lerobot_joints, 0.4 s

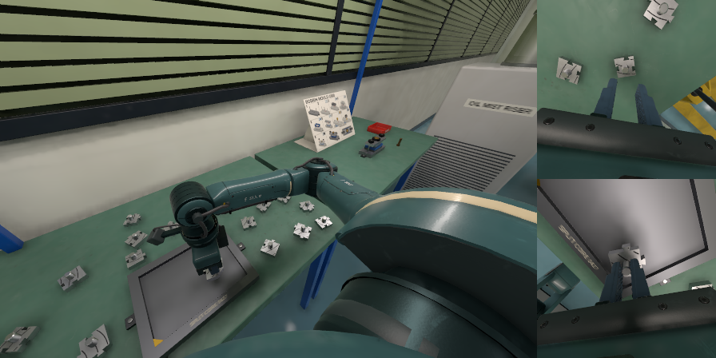R joints 67 35 -75 121 -106 101 10, 356 -100 69, 1 0 -100, 95 -30 1, 13. L joints 105 48 -113 90 -80 78 -111, 506 277 110, -1 0 -100, -50 87 0, 28. Torso joints 403. Base. Camera 96 -56 496, 62 -52 -59, -64 -77 0
{"right_j1.pos": 66.8, "right_j2.pos": 34.7, "right_j3.pos": -75.2, "right_j4.pos": 121.1, "right_j5.pos": -106.3, "right_j6.pos": 100.7, "right_j7.pos": 10.0, "right_grip.pos": 12, "left_j1.pos": 104.6, "left_j2.pos": 48.0, "left_j3.pos": -113.1, "left_j4.pos": 90.0, "left_j5.pos": -79.8, "left_j6.pos": 78.3, "left_j7.pos": -111.2, "left_grip.pos": 26, "t1.pos": 402.8, "forward.pos": 0.0, "left.pos": 0.0, "turn_left.pos": 0.0}

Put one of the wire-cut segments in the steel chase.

{"right_j1.pos": 71.6, "right_j2.pos": 18.0, "right_j3.pos": -81.6, "right_j4.pos": 113.9, "right_j5.pos": -105.4, "right_j6.pos": 99.0, "right_j7.pos": 62.1, "right_grip.pos": 0, "left_j1.pos": 104.7, "left_j2.pos": 48.0, "left_j3.pos": -113.1, "left_j4.pos": 90.0, "left_j5.pos": -79.8, "left_j6.pos": 78.3, "left_j7.pos": -111.2, "left_grip.pos": 26, "t1.pos": 402.7, "forward.pos": -0.2, "left.pos": 0.2, "turn_left.pos": 0.0}
